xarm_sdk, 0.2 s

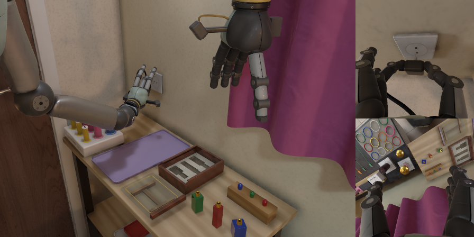R 530 -110 452, 0 0 -100, 0 100 0, 126, tips 0 -75 145, 23 74 147, 0 74 147, -23 74 147. L 486 621 190, 53 83 14, -4 19 -98, 33, tips 0 25 144, 23 -79 145, 0 -25 146, -23 -79 145. Base. Camera 283 -573 673, 24 85 -47, 96 -27 0
right.set_servo_cartesian([529.6, -109.6, 451.8, -179.9, -0.1, 180.0])
right.set_gripper_position(850)
right.move_thumb(0.0, -75.3, 145.1)
right.move_index(23.0, 73.7, 146.7)
right.move_middle(0.0, 73.7, 146.7)
right.move_ring(-23.0, 73.7, 146.7)
left.set_servo_cartesian([485.8, 621.0, 189.5, -81.8, 7.7, -31.4])
left.set_gripper_position(223)
left.move_thumb(0.0, 25.4, 143.9)
left.move_index(23.0, -78.6, 144.9)
left.move_middle(0.0, -25.3, 146.3)
left.move_ring(-23.0, -78.9, 144.5)
base.move(0.0, 0.0, 0.0)

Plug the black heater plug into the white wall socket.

right.set_servo_cartesian([529.6, -109.7, 451.8, -179.9, -0.1, 180.0])
right.move_index(23.0, 73.6, 146.8)
right.move_middle(0.0, 73.6, 146.8)
right.move_ring(-23.0, 73.6, 146.8)
left.set_servo_cartesian([491.5, 620.5, 189.2, -81.9, 7.7, -29.4])
left.set_gripper_position(125)
left.move_thumb(0.0, -14.4, 122.0)
left.move_index(23.0, -78.3, 145.1)
left.move_middle(0.0, 29.7, 107.4)
left.move_ring(-23.0, -78.5, 144.7)
base.move(0.0, 0.1, 0.0)
